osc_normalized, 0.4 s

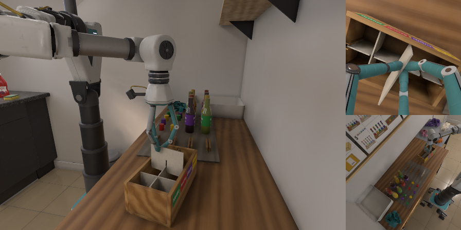R 486 -342 149, 0 -2 -100, 27 96 -2, 0, tips 0 -7 199, 3 3 199, -5 3 198. Base. Camera 634 -853 427, -20 93 -30, 98 21 1

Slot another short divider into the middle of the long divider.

[-0.006, -0.011, -0.183, -0.010, -0.001, 0.107, 0.84, 0.000, 0.000, 0.000, 0.000, 0.000, 0.000, 0.000, 0.000, 0.000, 0.000, 0.000, 0.000]
